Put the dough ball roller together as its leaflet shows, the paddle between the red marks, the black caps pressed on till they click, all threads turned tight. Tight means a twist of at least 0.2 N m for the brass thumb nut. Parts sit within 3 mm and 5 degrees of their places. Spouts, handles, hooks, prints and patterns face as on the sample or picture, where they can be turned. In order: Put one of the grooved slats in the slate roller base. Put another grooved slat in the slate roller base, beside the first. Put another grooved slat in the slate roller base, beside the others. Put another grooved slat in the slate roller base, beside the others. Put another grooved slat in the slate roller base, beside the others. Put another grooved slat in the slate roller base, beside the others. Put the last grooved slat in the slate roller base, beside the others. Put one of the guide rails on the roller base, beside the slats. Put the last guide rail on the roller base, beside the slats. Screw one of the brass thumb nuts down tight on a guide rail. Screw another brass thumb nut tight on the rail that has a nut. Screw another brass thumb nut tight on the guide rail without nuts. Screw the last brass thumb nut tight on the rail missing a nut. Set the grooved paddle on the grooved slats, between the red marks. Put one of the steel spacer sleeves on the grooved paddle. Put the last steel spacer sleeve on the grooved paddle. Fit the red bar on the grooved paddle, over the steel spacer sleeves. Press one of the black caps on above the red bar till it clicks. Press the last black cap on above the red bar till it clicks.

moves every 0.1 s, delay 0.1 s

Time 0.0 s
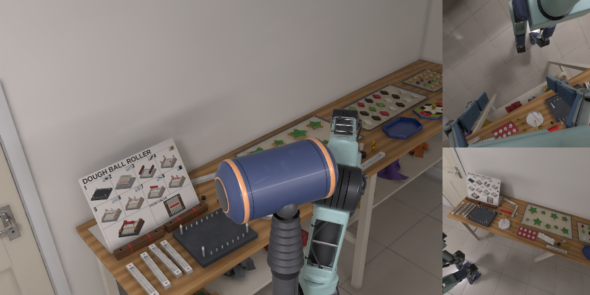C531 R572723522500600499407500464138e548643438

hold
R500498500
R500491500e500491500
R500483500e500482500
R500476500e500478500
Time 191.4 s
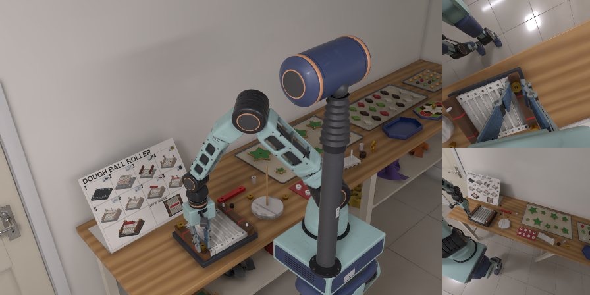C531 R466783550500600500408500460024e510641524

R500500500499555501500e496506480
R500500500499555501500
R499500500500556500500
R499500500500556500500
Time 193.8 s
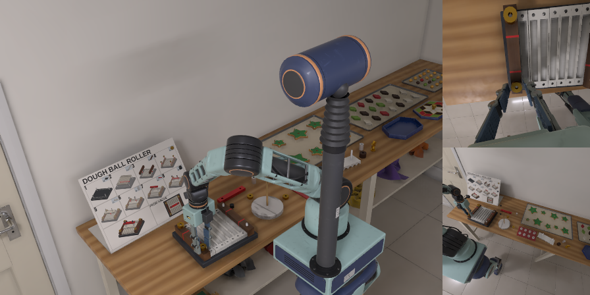C531 R466783551500600500566500575037e503657494

R500500500501448500500
R500499500501443500500
R500499500500443500500e505487519
R500500500500442500500
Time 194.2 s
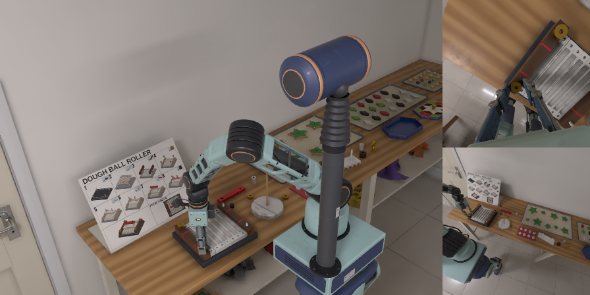C531 R466783550500600500494500600037e505651501

R500500500501442500500
R500499500501443501500
R500500500500443500500
R500500500500442500500
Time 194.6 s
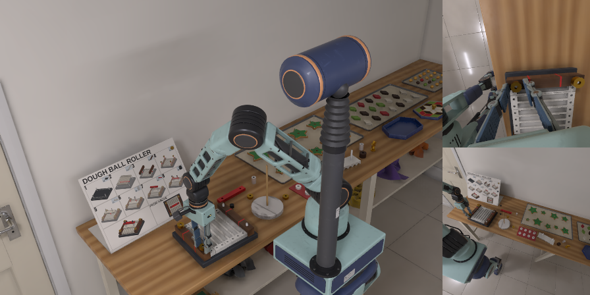C531 R466783550500600500421500561037e507646510

R500500500500442500500
R501499500501443500500e504494518
R500499500501443500500
R500500500500443500500
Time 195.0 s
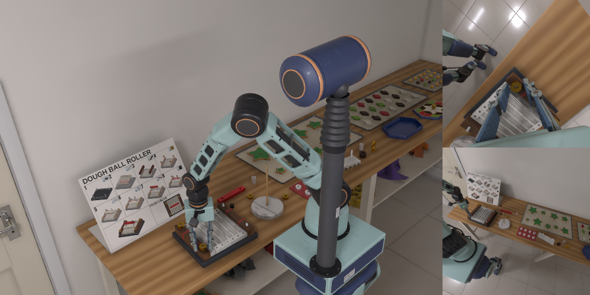C531 R466783550500600500402500479037e509642520

R500500501500443500500
R500500501500443500500
R500500500501443500500
R500500500501443500500
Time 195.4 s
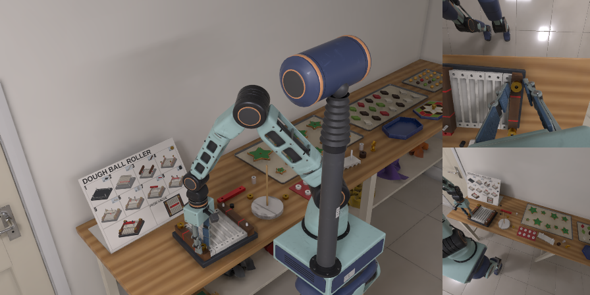C531 R466783550500600500452500412037e511640529

R501500499500443500500e504498515
R500500500500443500500
R500500500501443500500
R500500500501442500500
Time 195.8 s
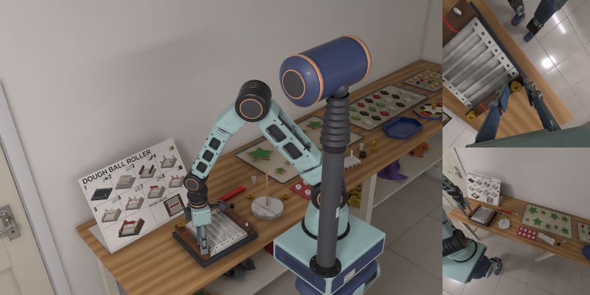C531 R466783550500600500535500406037e513639536

R500500500500442500500
R500500500500442500500
R500500500501444500500
R501500500501453500500
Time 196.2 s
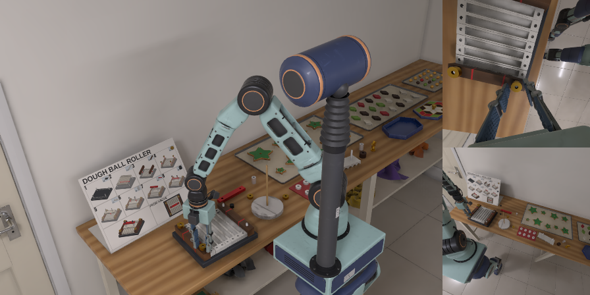C531 R466783550500600500594500466037e515639544

R500500500500463499500
R500500500500480499500
R500500500500493500500
hold
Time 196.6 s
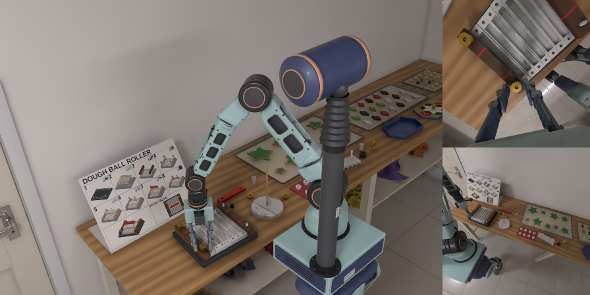C531 R466783550500600500599499511037e516640549

hold
R500500500500501500476
hold
hold
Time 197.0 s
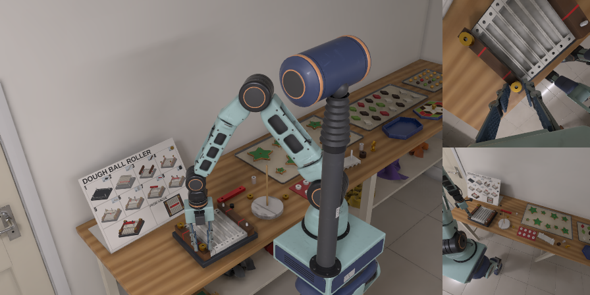C531 R466783550500600500599500511031e516640549

hold
hold
hold
R500500500500502500500
